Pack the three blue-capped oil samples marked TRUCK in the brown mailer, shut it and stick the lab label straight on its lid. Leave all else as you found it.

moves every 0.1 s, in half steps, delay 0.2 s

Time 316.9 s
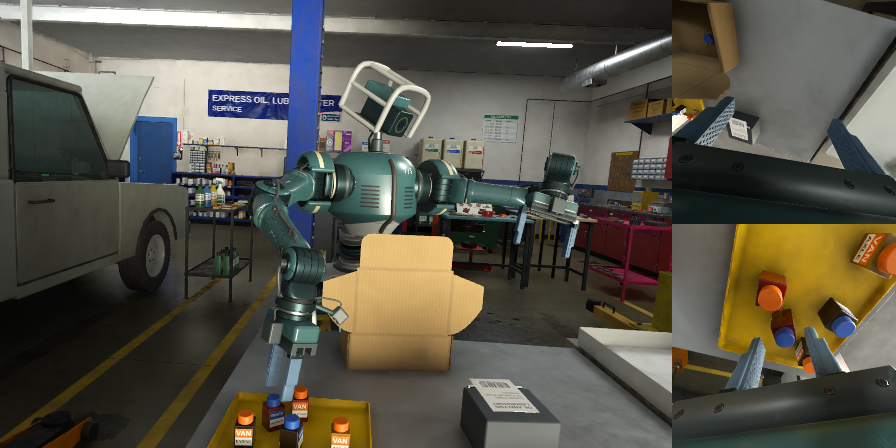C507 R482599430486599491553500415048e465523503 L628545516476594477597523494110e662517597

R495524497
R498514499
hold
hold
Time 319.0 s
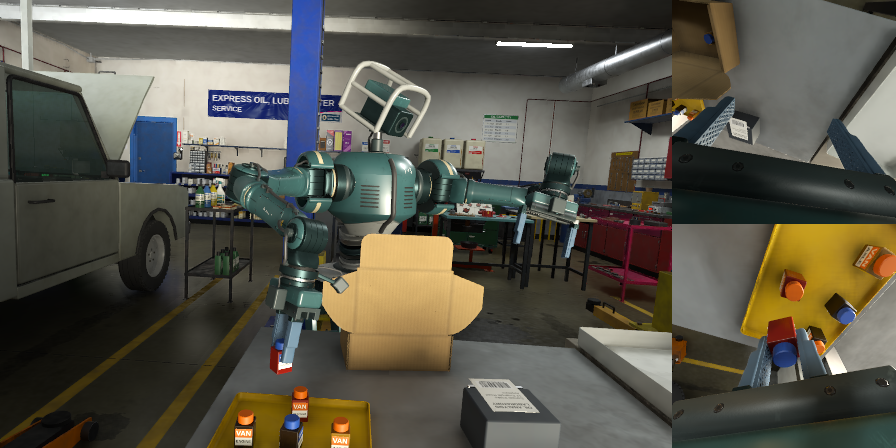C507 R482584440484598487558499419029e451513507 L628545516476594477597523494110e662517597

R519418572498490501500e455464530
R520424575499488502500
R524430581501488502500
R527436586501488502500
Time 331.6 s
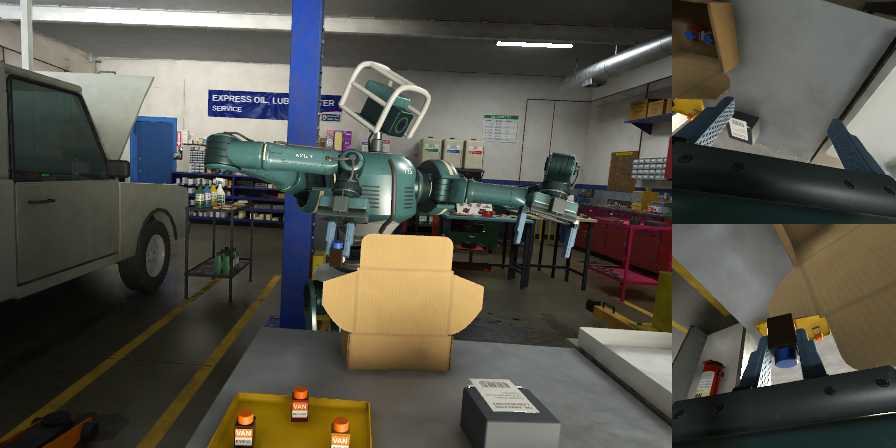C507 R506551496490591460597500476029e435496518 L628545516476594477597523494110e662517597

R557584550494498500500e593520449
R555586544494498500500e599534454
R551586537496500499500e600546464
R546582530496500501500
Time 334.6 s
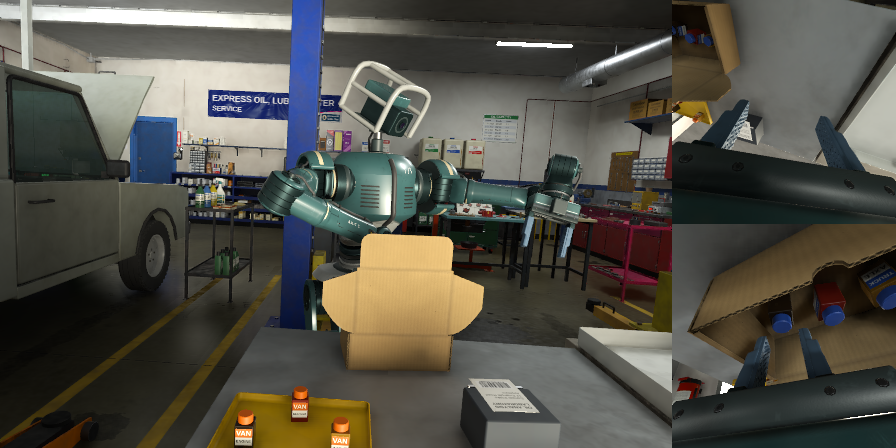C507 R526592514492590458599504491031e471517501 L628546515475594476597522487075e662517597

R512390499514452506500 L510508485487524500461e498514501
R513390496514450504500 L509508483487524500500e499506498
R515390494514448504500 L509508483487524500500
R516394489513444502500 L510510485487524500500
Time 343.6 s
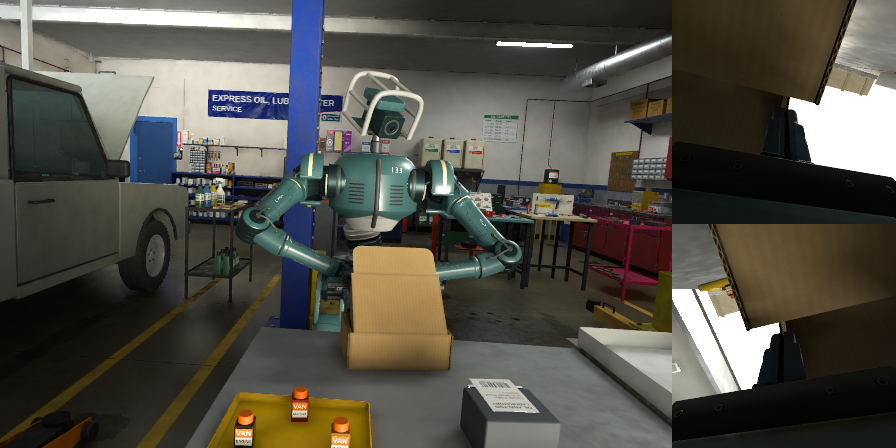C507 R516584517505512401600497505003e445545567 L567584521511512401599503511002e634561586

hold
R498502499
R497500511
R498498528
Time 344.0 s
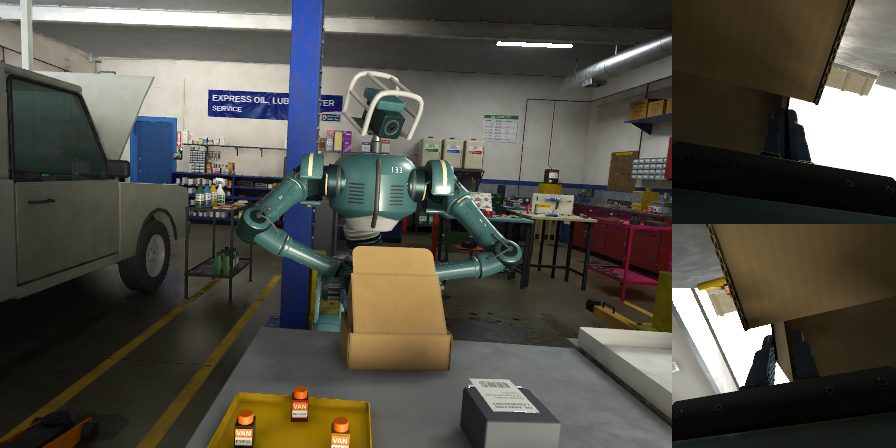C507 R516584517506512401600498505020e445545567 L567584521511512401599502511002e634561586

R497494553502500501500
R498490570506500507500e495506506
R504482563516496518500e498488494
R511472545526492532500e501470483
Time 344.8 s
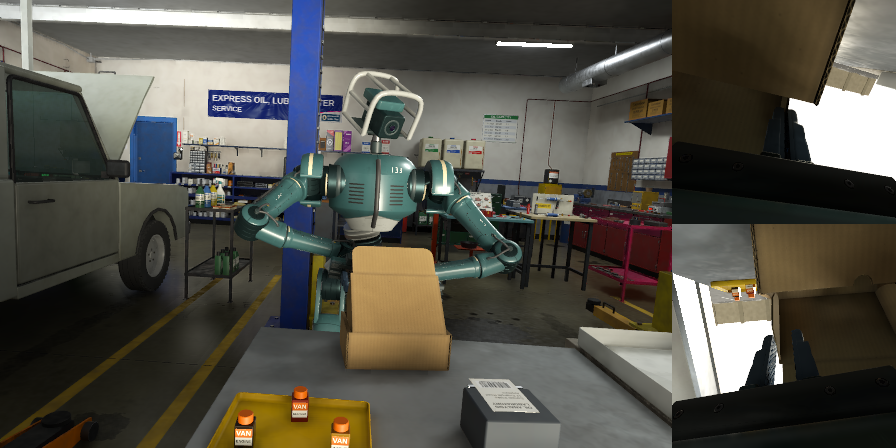C507 R517578535506530405598517512020e444541565 L567584521510512401599502511002e634561586

R527444519534478538500e521434471
R525442515534476536500
R526442511535472533500
R526442505537470533500
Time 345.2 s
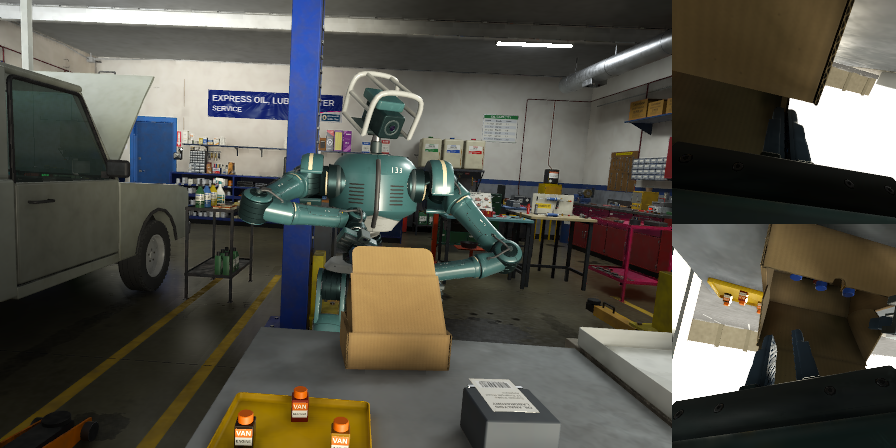C507 R521568539507553415588536530020e448528559 L567584521510512401599502511002e634561586

R528442496534468532500
R529440485534466530540
R527442473533466528540
R529444464535464525540
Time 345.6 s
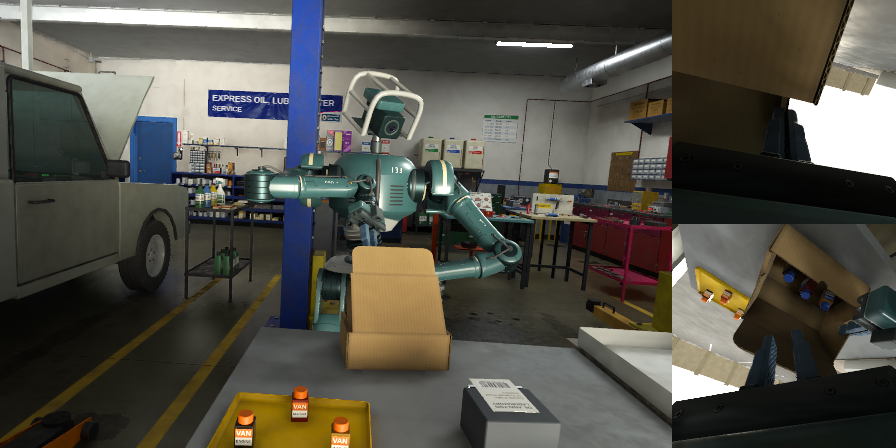C507 R528553541508576435565546561020e451514556 L567584521510512401599502511002e634561586

R530452454534460523540
R529460443533458521540
R525480436530458518540
R524500432530458516537
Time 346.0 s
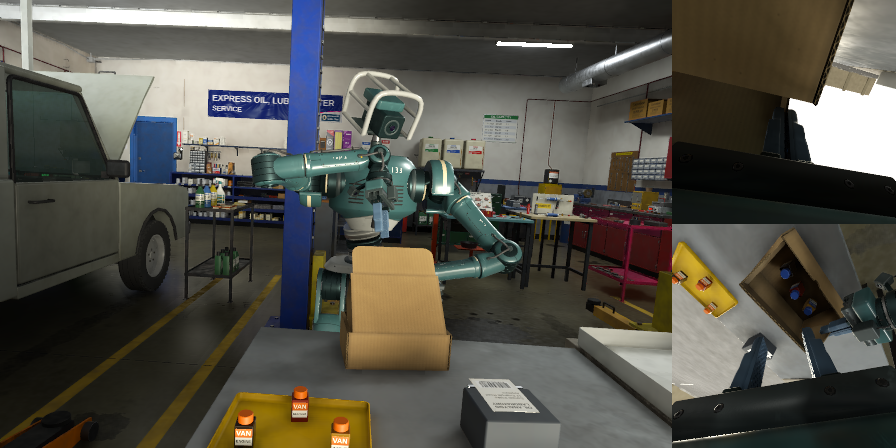C507 R534541533506590458537537585047e457504554 L567584521510512401599502511002e634561586

R520528434529460514500
R513548440527464513500
R506550458519474509500
R502538479510486505500
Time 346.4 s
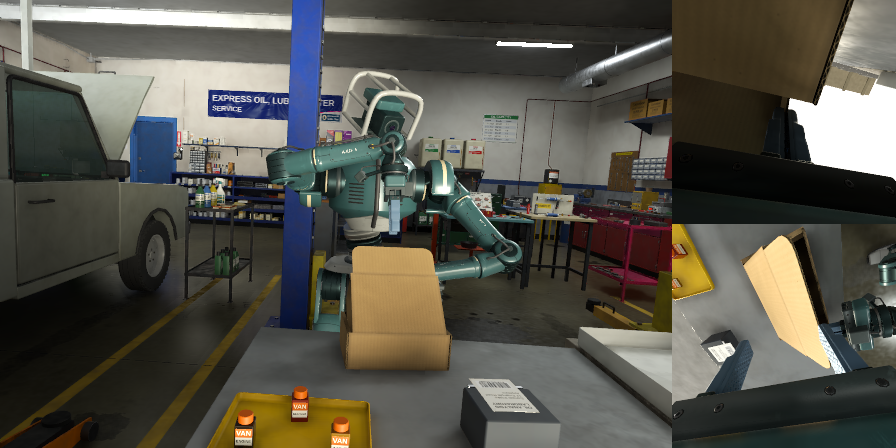C507 R540540519503598481505518598083e468503552 L567584521510512401599502511002e634561586

R500522492
hold
hold
hold
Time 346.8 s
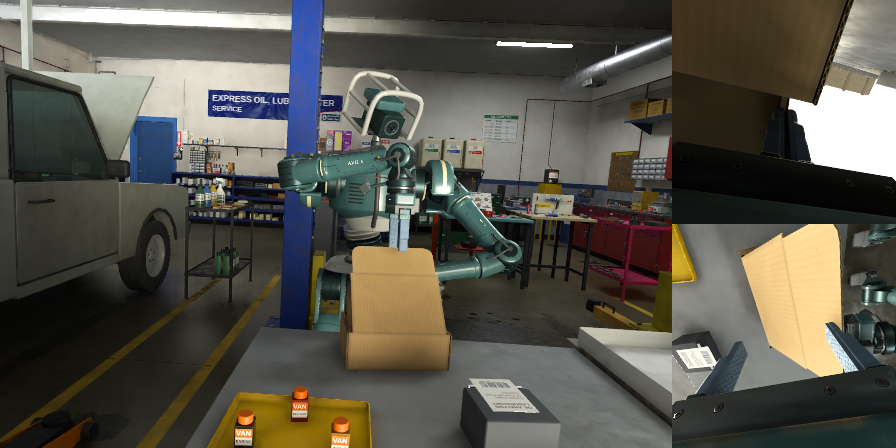C507 R541548514501600492491508599093e474507551 L567584521510512401599502511002e634561586

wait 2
R499500496500498500500
hold
R501502498500500500500
hold
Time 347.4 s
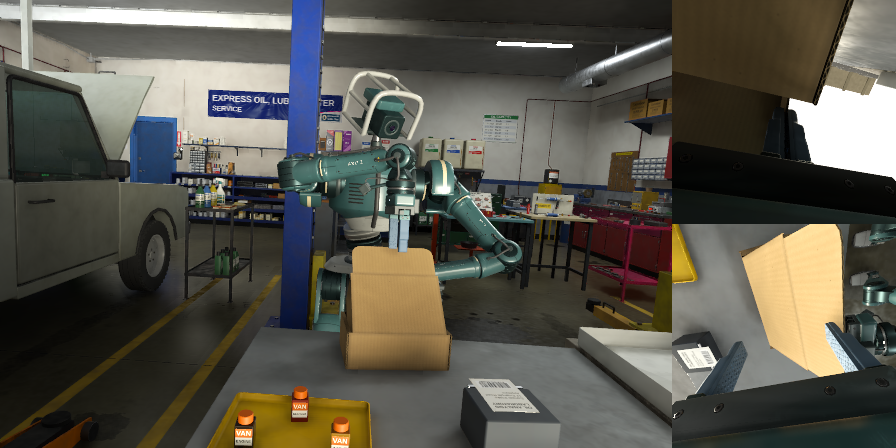C507 R541548513501600491491509599093e474507551 L567584521510512401599502511002e634561586

R500500500
R500502500
R498510499
R497520497
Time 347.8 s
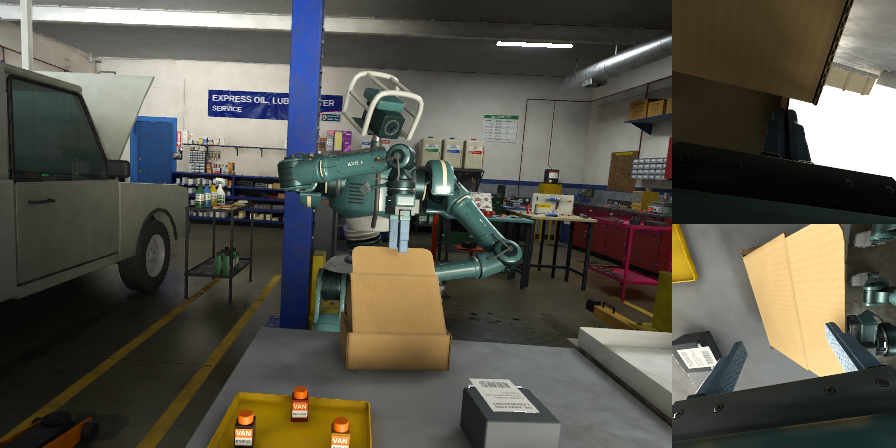C507 R541548513501600491491509599093e474507551 L567584521510512401599502511002e634561586

R495528497502502499500
R497534503504502501500
R497534511509500502500
R499534519513500500500e499514498
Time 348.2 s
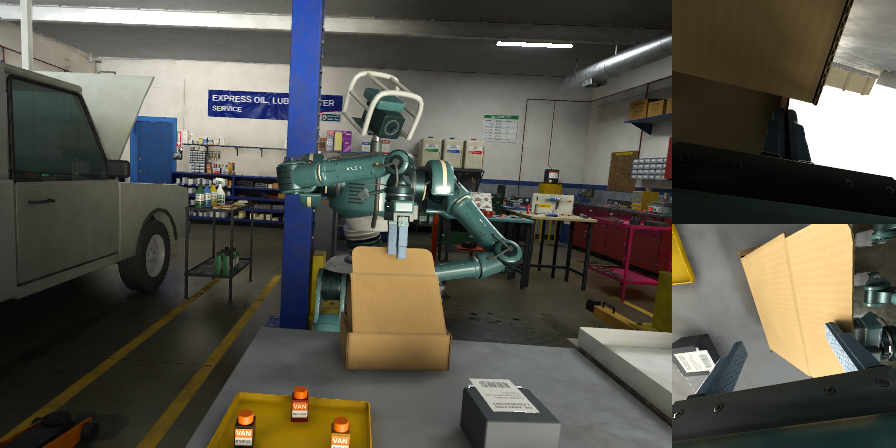C507 R540553513501600492492508599093e473509551 L567584521510512401599502511002e634561586

R497538520513500500500e499512498
R499542517513500502500e501520502
R499540511515500502500
R498538507515500502500
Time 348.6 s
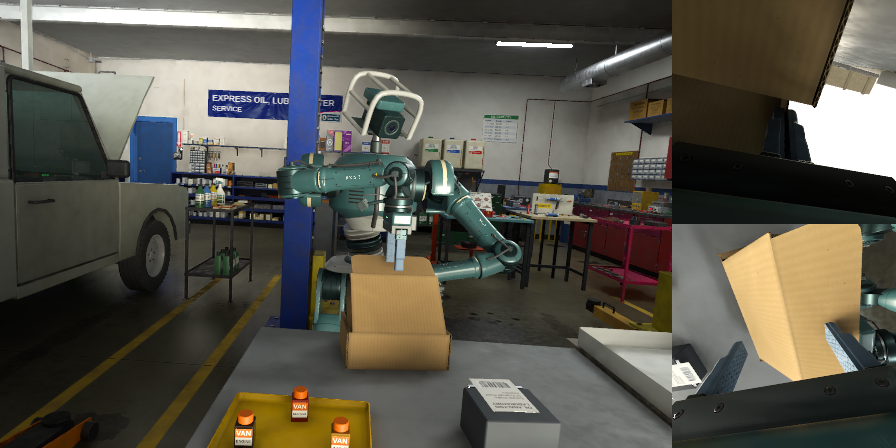C507 R540559516500600501492499600092e473512551 L567585521510511401599502511002e634561586

R499538504515500502500
R499538502515500502500
R499538498515498502500
R499536496513498502503
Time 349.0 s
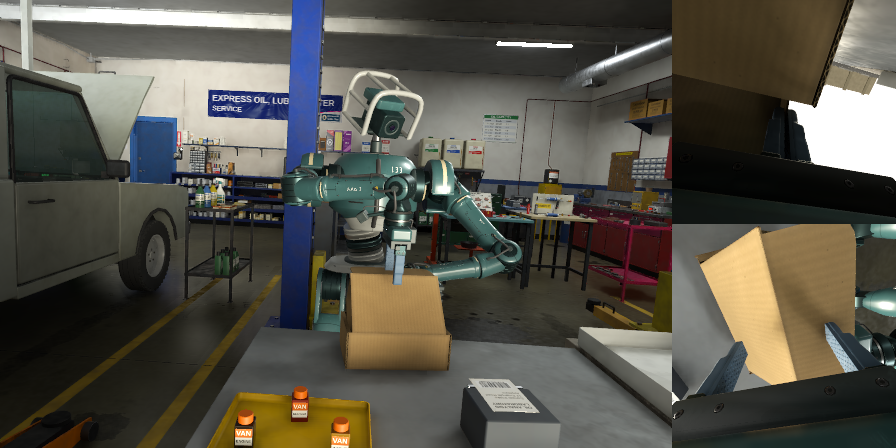C507 R540566517499599513492487599093e476516551 L567585521510511401599502511002e634561586

R498534494515500502500
R498532494520500503500
R499526496520500503500
R499522496513500502500
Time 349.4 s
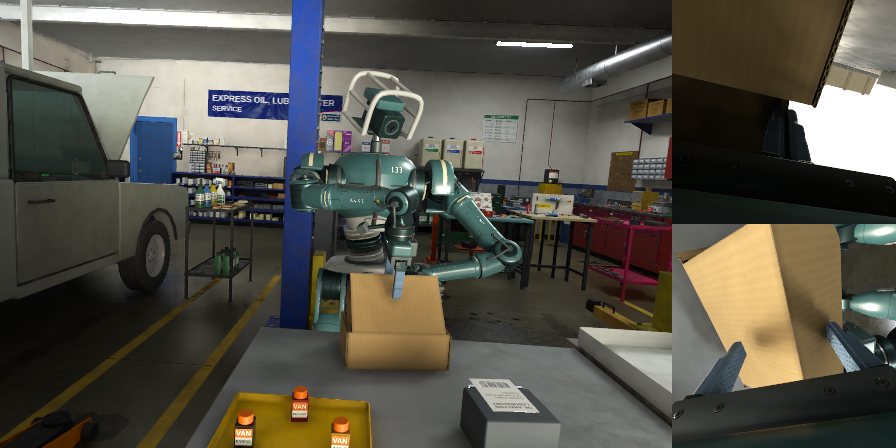C507 R540572516498597525492475596095e482519552 L567585521510511401599502511002e634561586

R499514498506500500500 L499500498502500499500
hold
hold
L500500500502500499510
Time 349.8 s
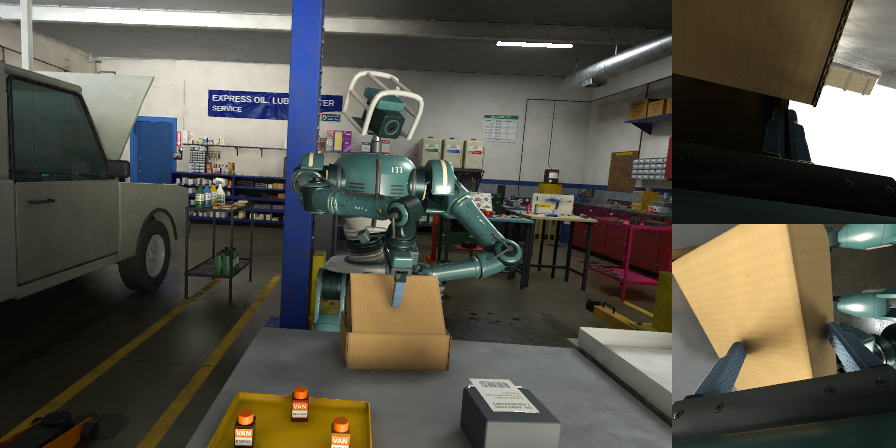C507 R540575516497594535493465593096e491521553 L567585521510511401599502510002e634561586

hold
R499506498
hold
hold
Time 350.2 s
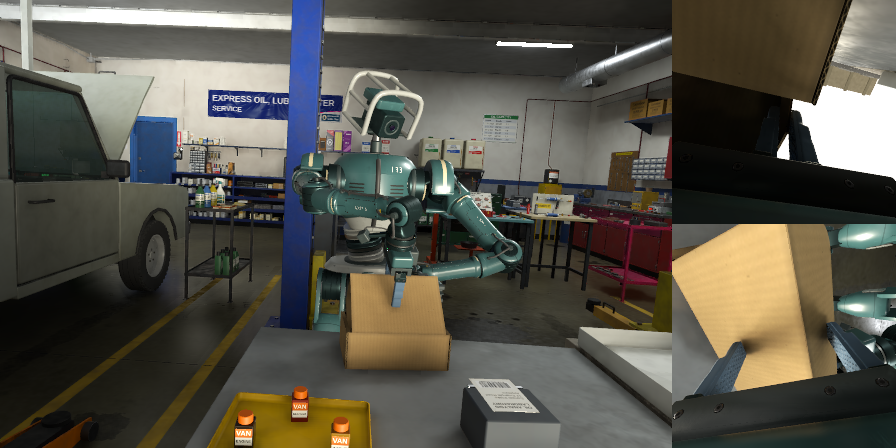C507 R540575516497594534493466594096e490521553 L567585521510512401599502510012e634561586

L501500502
L499500511
L498498528
L499496546
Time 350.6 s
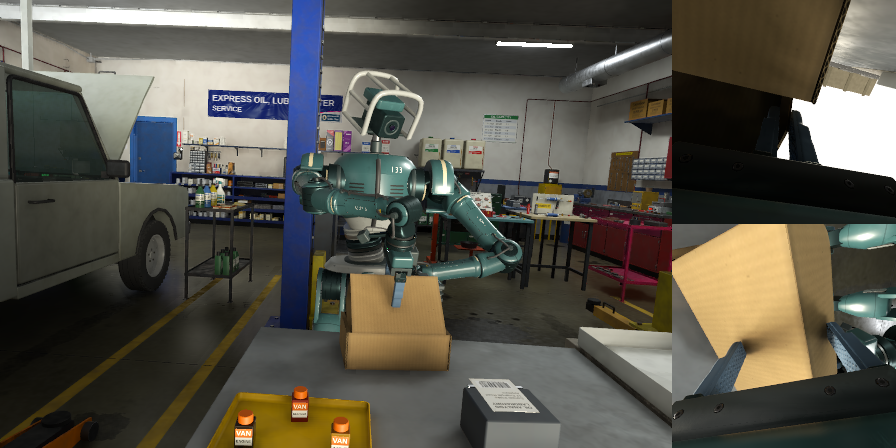C507 R540575516497594534493466594096e490521553 L567584522510512401599502510012e634561586

L512494555
R499506498498500501492 L524494553e525498522
R501508496494500500500 L526496540e524492516
R500510494489500499485 L520498525
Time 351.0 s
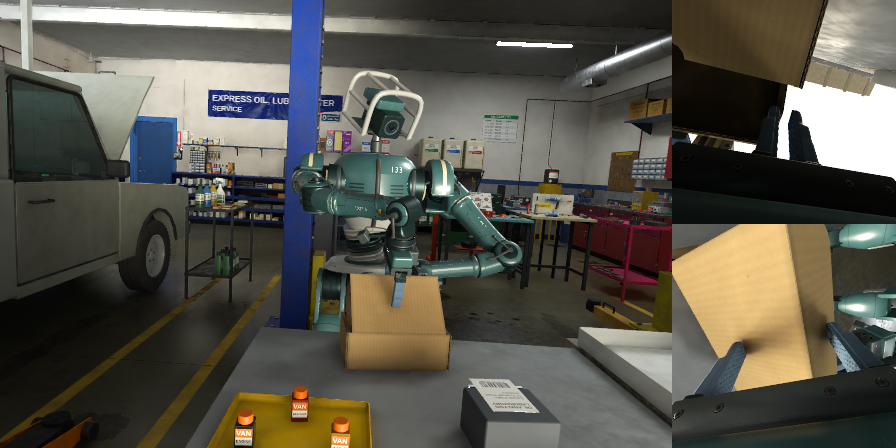C507 R540575516497594534493466594096e490521553 L568583532510512401599502510012e636562590

R500512492489500499500 L510498512
R500510494492500500490 L503500503
R501510489494500500500
R500508492496500499500
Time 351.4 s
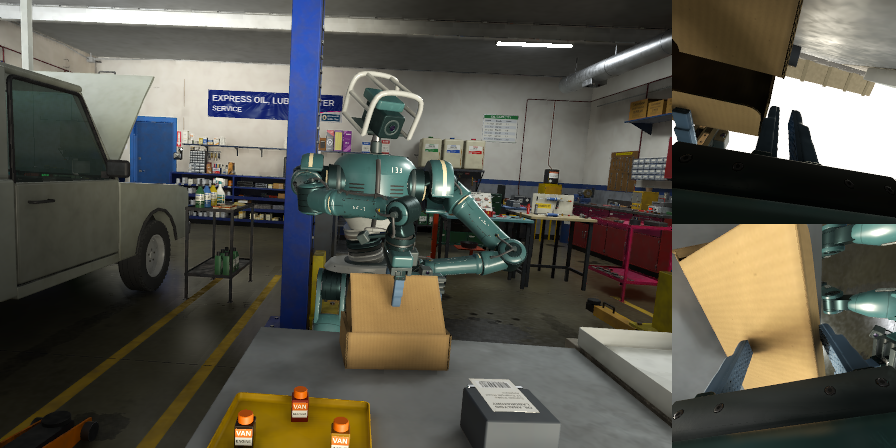C507 R540576514498596527493473596076e487522552 L571583537510512401599502510012e640561592

hold
hold
R499506498500500500500
hold
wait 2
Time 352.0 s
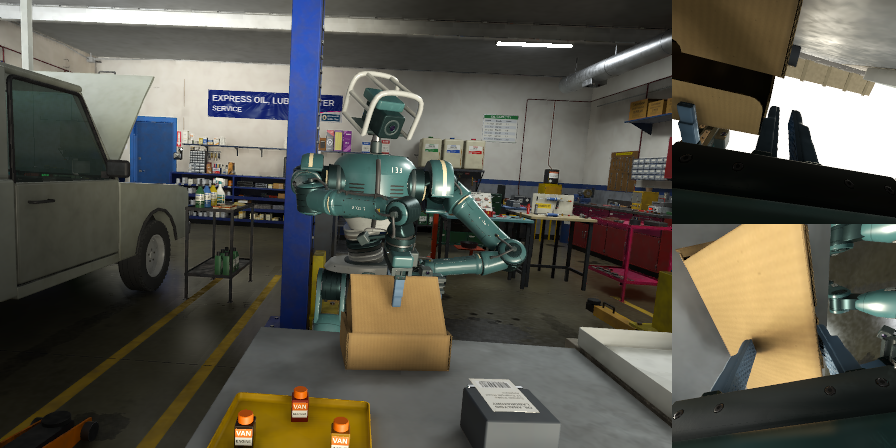C507 R540577513498597524492476597070e487522552 L571583537510512401599502510012e640561592

hold
hold
L499502498
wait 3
R498510501494500500497 L508490491503502495526
R499516504485500500500 L519478480504504486500
R498520509481500499500e456504498 L534462461504510472500
R499522511477500499500 L544450443507514460500
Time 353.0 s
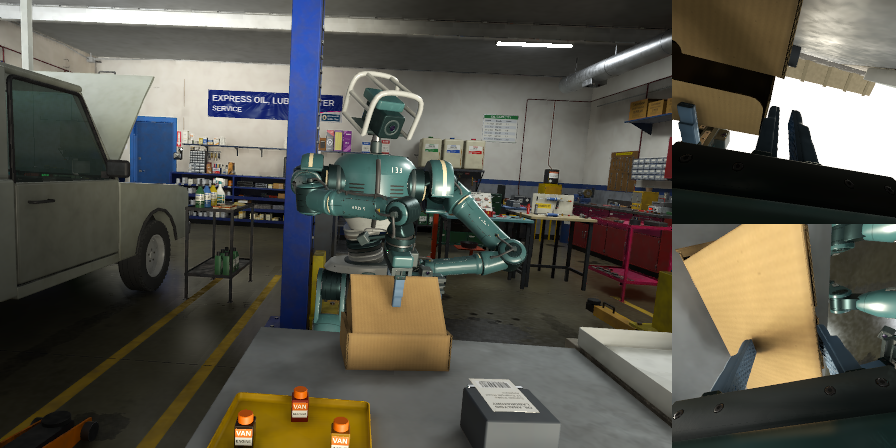C507 R540577513499598522492478597068e485522552 L572582536510513401600500510014e641560592

R497524509477498499500 L550446429509516452500
R498524509477498499500 L547448419507518448500e546414495
R498524509479500498500 L537454408507518448500e530422487
R498524509479500498500 L528464398507516448500e512436478
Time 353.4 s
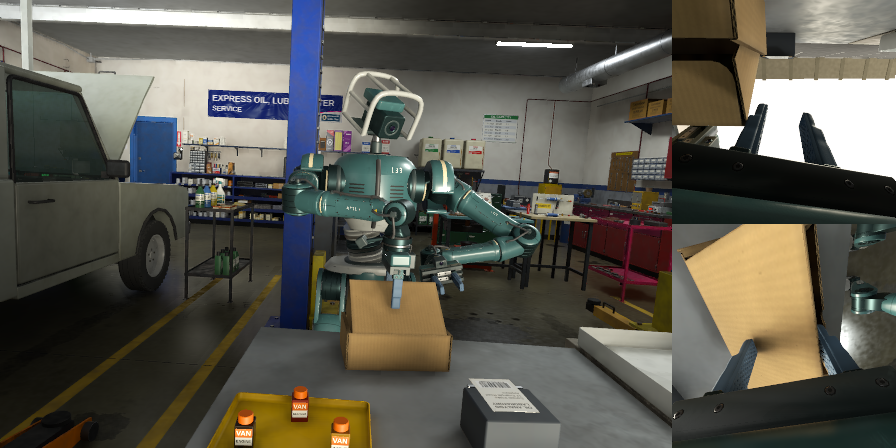C507 R540580515499600507493493599068e476523552 L579574527505515401598478502038e651547591

R498524509479500498500 L514476394507514448500
R498524509483500499520 L505488390508514450500
R498520513496498499500 L496498388509512452500
R498516515509498502500 L490504388507512452500e455474438
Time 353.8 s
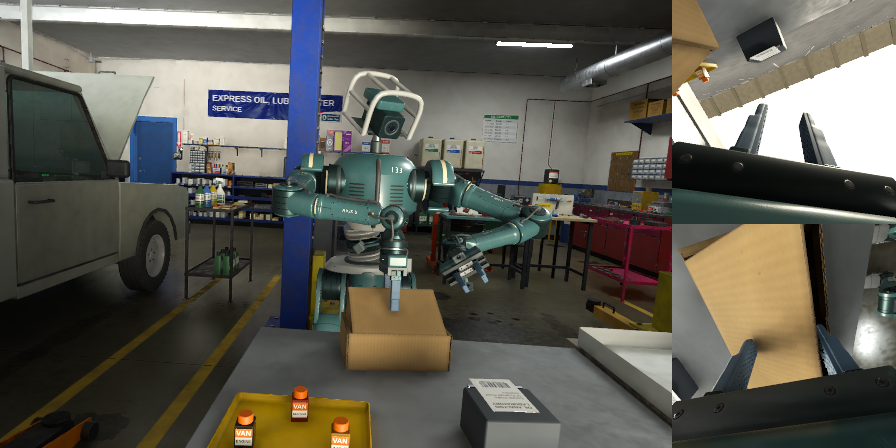C507 R540585517501599487492513599068e470524552 L587565503500521402578439487038e654533586

R498514515515500502500 L484514390509512452500e442472432
R498514515517500501500 L482522391509510453500e432480433
R500512513520500503500 L477534394509510453500e422486435
R500510508523500501500 L475546401511510453500
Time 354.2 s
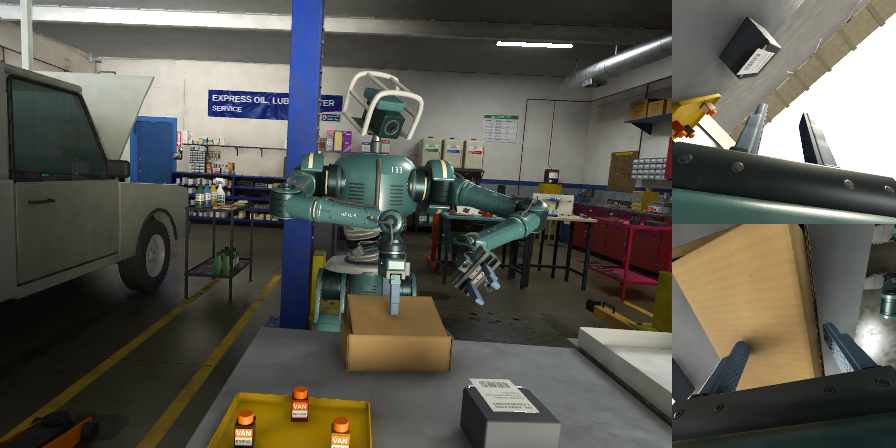C507 R539588520501599488492512599088e469526553 L585565479499527404550417476038e645527574

R500510506523500501500 L474560414512508455500
R500512506517500501500 L475570430511506459500
R499512504511500501500 L481562458507506469500
R501514502 L487546479505504482500
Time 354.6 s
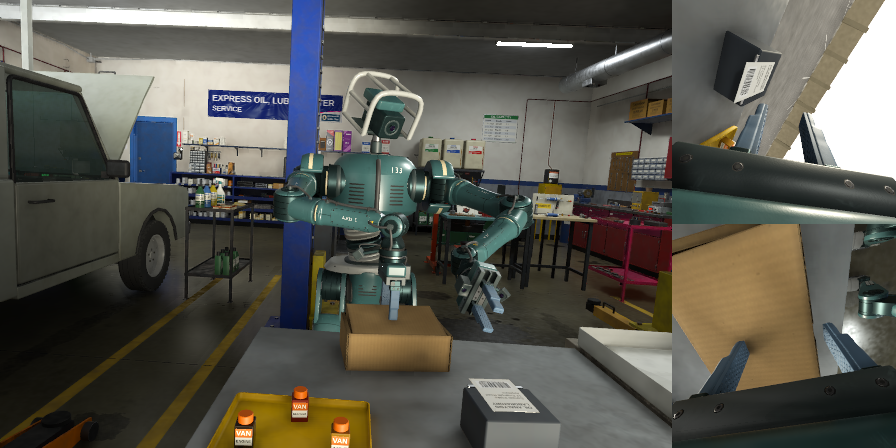C507 R539589521500600503492498600088e472527553 L581574458503534406518407467038e627526561

R501514502 L494526493
R501514502 L496512499501500498500
hold
hold
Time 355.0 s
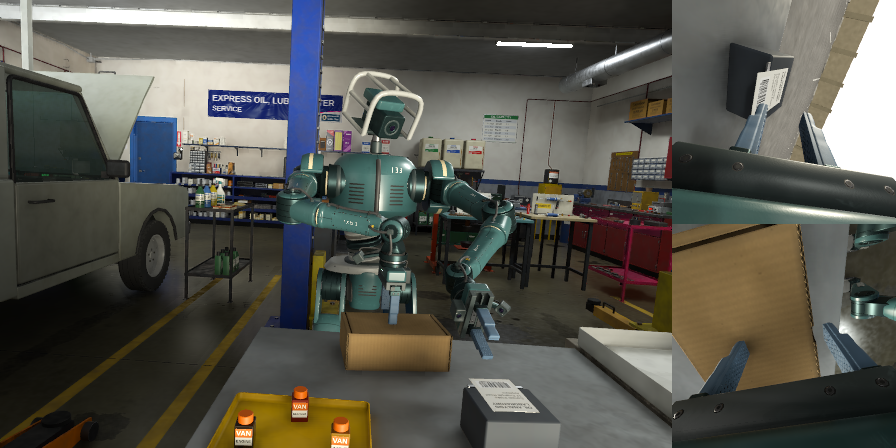C507 R539591522500600507492493599088e473529553 L578583452506537407503407463038e616530557

hold
R501494502 L499514498
R500482500502504499460 L496526495
R501472489500522500460 L495536489
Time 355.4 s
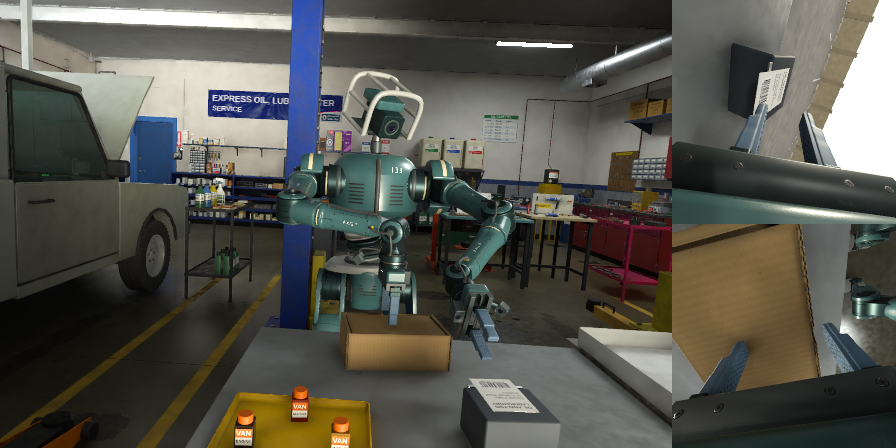C507 R539592522500600506492494599088e473529553 L578583452506537407502407463038e615530557

R504468480498540499460 L495538485
R507468473495552497468e501484498 L498532478500502500500
R506470471495558497500e501482498 L502520472
R504472472495560497500e503482497 L502510470500500500500
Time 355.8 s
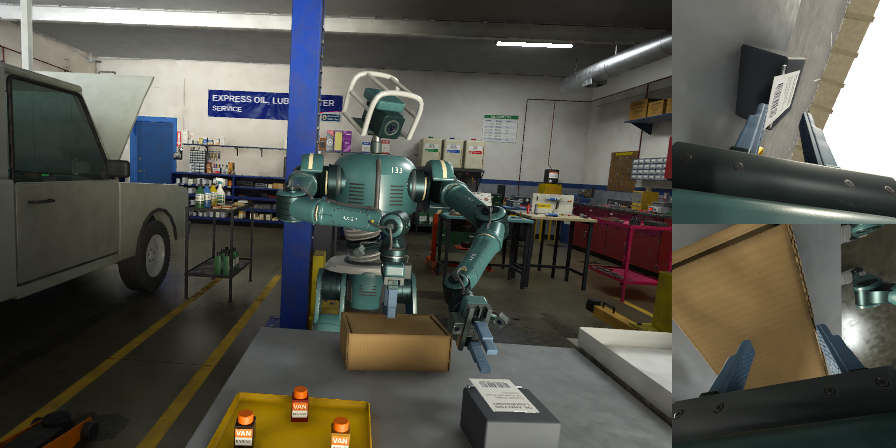C507 R540587520501600506507494600069e473527553 L577590450506537407502407463038e610535557

R506472471495560497500 L501510475500500500462
R506472471493562498500 L500506485
R504472472494562500500 L500502494
R504472472493562498500
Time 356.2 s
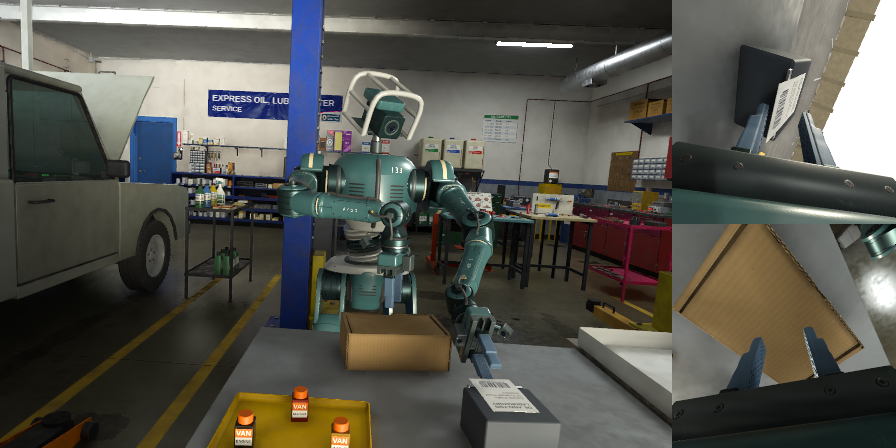C507 R541581513504600501549497587046e474524552 L577593444505537407502407463032e600538557

R504472470495562497500
R504472470495562497500
R504472472495560497500
R503474474493556498500e516480497
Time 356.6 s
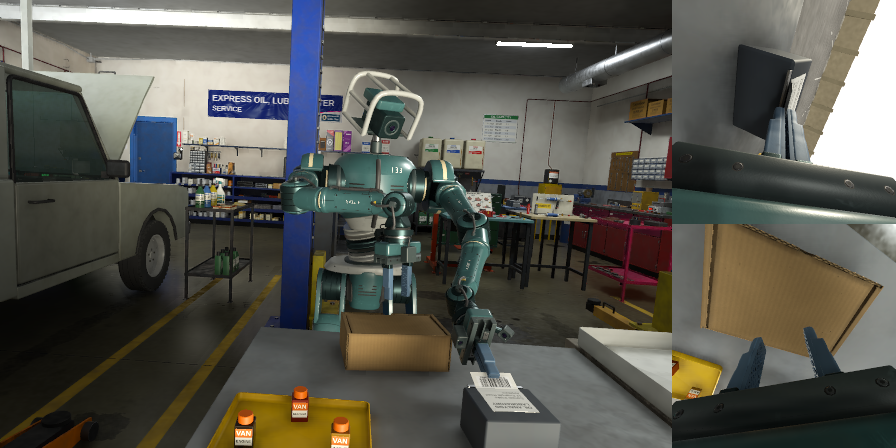C507 R542575507504600494583500556046e477521552 L577593443505537407502407463000e599539557

R503476476496550499500
R503482480496536499500
R501490489498522499500
R501496496
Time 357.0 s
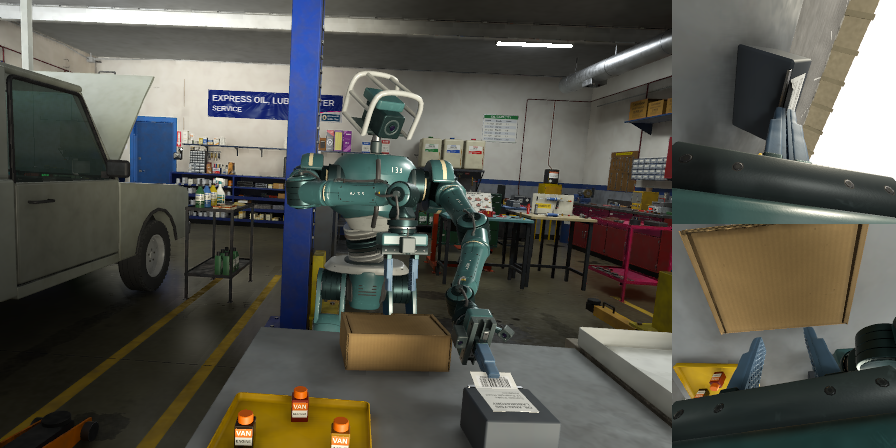C507 R543570502502599489598500522046e481517551 L577593443505537407502407463000e599539557

R499498498500502500500
hold
hold
L500494500498500501500
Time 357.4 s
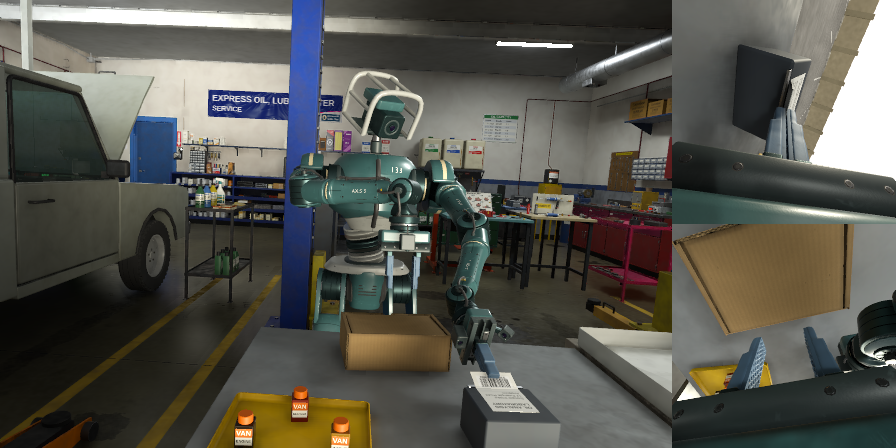C507 R543568500501599488600500508046e482517551 L577594443505537407502407463000e599539557

L500484500494500500500
L502466499487498500500
L502454499481498499500
L500440500481500499500e532476497
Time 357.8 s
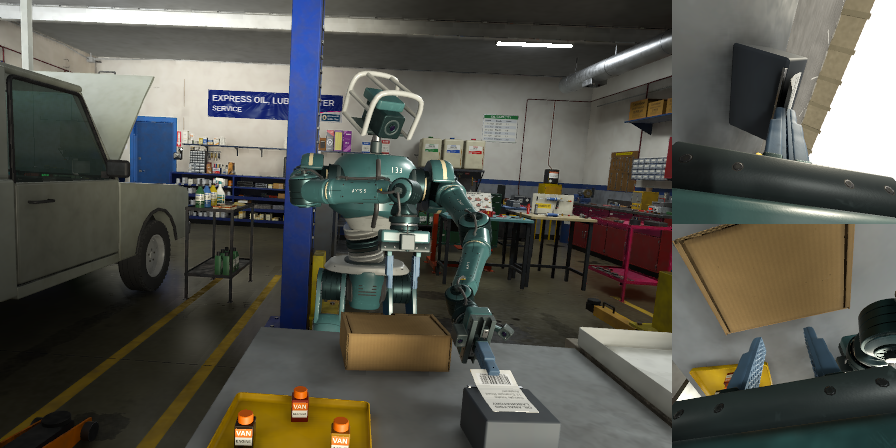C507 R543568500501599488600500508046e482517551 L577591443505534406501406466000e600539557

L500432508484500496500e543464496
L497438532491502492500e561458501
L493454561497502488500e571460508
L492466579499500488500e569464513
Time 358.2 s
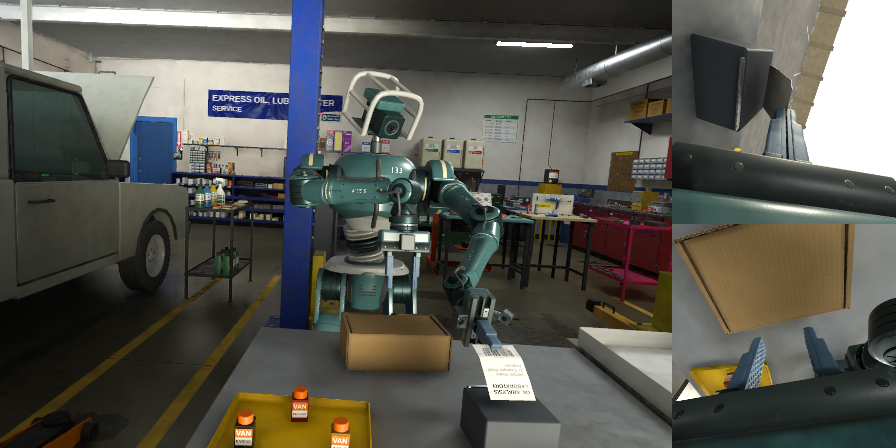C507 R543568500501599488600500508046e482517551 L577580443506523403501403477000e607534556

L490476586501500489500e558470514
L489486589501502489500
L487494589502502491500
L487498589502500493500
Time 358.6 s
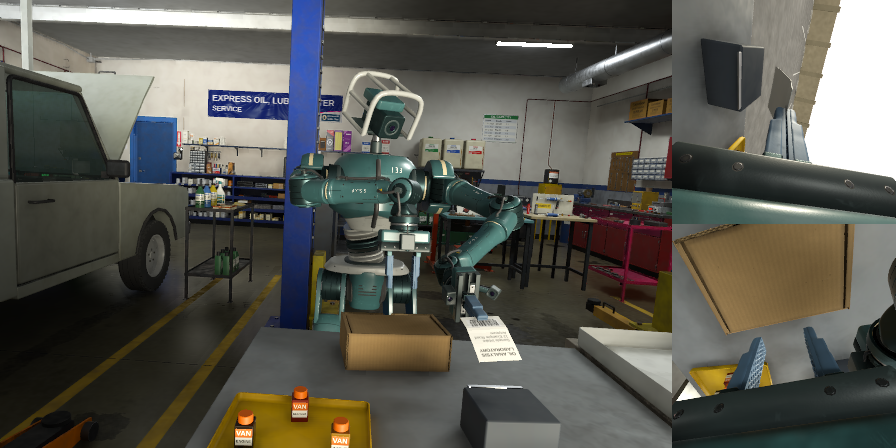C507 R543568500501599488600500508046e482517551 L575571461507521403492403478000e621526558

L485504590e524496512
L482510589501500496500
L476510588
L469512586500498500500
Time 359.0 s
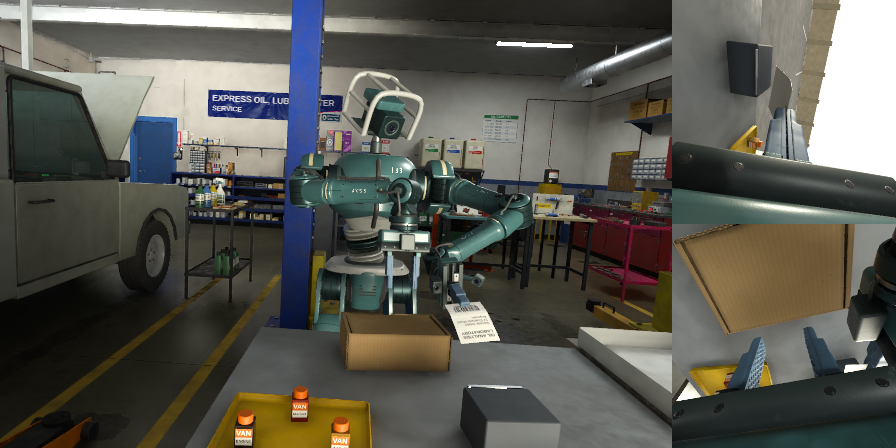C507 R543568500501599488600500508046e482517551 L572571481507522403488403478000e629524562

L462512582499498502500
L452512577499498504500e472524491
L446508570500498506500e461524487
L438508566500498508500e452528485
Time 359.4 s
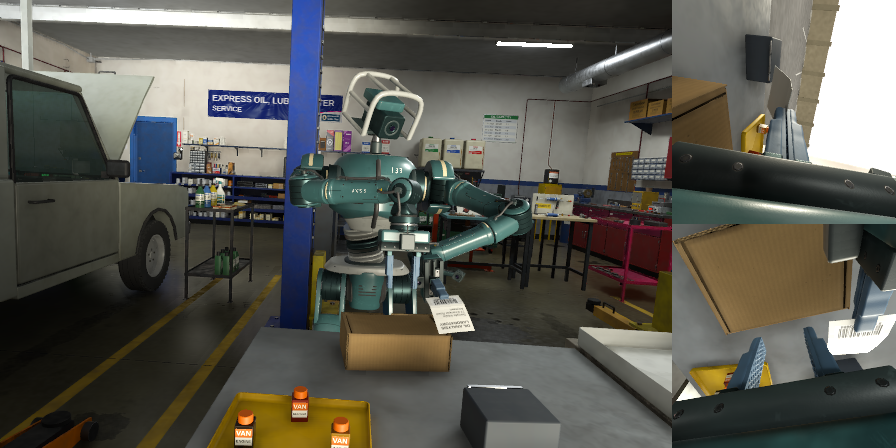C507 R543568500501599488600500508046e482517551 L565573499508521403488403478000e629528563

L433508564498498509500
L432506560498498509500
L435508555498498509500
L444510544499498511500
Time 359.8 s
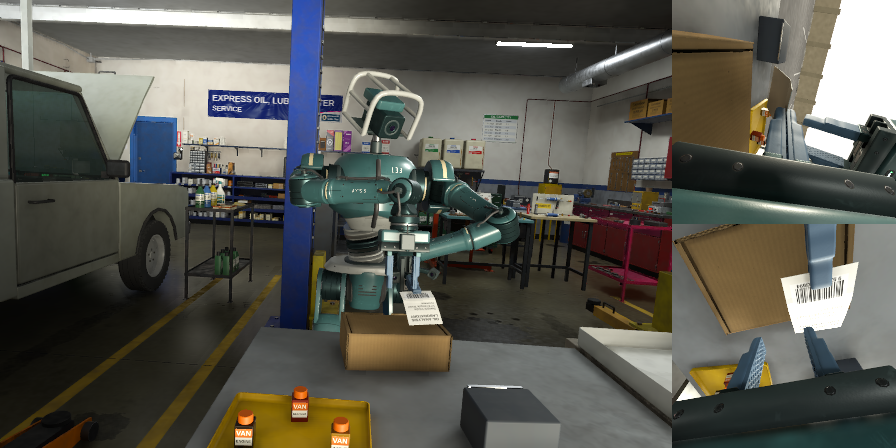C507 R543568500501599488600500508046e482517551 L552574513508521403494403478000e620534560

L455516532500498508500
L474518518499500504500
L488516508499500502500
hold
